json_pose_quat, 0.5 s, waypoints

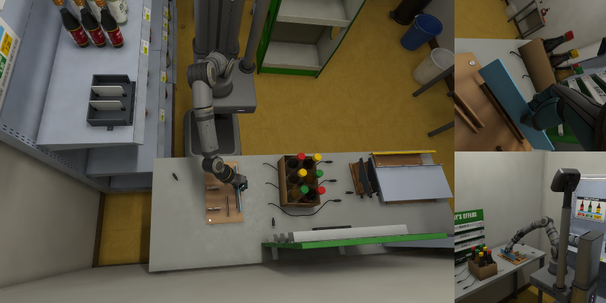R 572 59 67, 34 3 -94, 2 100 4, 0, tips 13 33 104, 18 45 106, 3 46 105. Base. Camera 782 -100 1098, -34 11 -93, 7 99 9
{"arm": {"position": [0.572, 0.059, 0.067], "rotation": [0.174, 0.014, 0.984, 0.020], "gripper": 0.000, "thumb": [0.013, 0.033, 0.104], "index": [0.018, 0.045, 0.106], "middle": [0.003, 0.046, 0.105]}, "base": [0.000, 0.000, 0.000]}

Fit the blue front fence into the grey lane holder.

{"arm": {"position": [0.559, 0.021, 0.141], "rotation": [0.168, 0.193, 0.967, -0.009], "gripper": 0.001, "thumb": [0.013, 0.036, 0.103], "index": [0.018, 0.042, 0.105], "middle": [0.003, 0.046, 0.104]}}
